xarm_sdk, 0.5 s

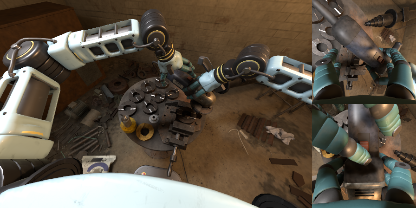R 482 -102 994, 31 44 -84, 82 -57 0, 55, tips 19 -36 130, 19 36 131, -19 41 131, -19 -41 131. L 499 -27 1042, 32 -39 -86, 7 -90 44, 112, tips 19 66 131, 19 -66 131, -19 -66 131, -19 66 131. Base. Head 9 54. Camera 129 9 1338, 58 9 -81, 15 -99 0
right.set_servo_cartesian([482.2, -102.1, 994.4, 179.8, -32.4, 55.2])
right.set_gripper_position(418)
right.move_thumb(18.8, -35.5, 130.3)
right.move_index(18.6, 35.5, 130.9)
right.move_middle(-18.6, 41.1, 131.2)
right.move_ring(-18.6, -41.4, 131.2)
left.set_servo_cartesian([498.6, -27.5, 1042.4, 153.2, -15.2, 11.8])
left.set_gripper_position(850)
left.move_thumb(18.8, 66.2, 131.3)
left.move_index(18.6, -65.9, 131.0)
left.move_middle(-18.6, -65.9, 130.9)
left.move_ring(-18.6, 65.7, 131.3)
base.move(0.0, 0.0, 0.0)
head.move(8.6, 53.9)

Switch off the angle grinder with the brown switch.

right.set_servo_cartesian([480.7, -102.5, 999.4, 179.6, -32.8, 55.6])
right.set_gripper_position(304)
right.move_thumb(18.4, -9.5, 123.4)
right.move_index(19.6, -5.7, 115.8)
right.move_middle(-17.6, -2.9, 118.2)
right.move_ring(-17.6, 1.5, 118.2)
left.set_servo_cartesian([497.9, -26.1, 1018.8, 152.8, -15.1, 11.9])
left.move_thumb(18.7, 66.9, 131.1)
left.move_index(18.6, -65.8, 131.4)
left.move_middle(-18.6, -66.6, 131.2)
left.move_ring(-18.6, 66.1, 131.1)
base.move(-0.1, 0.0, 0.0)
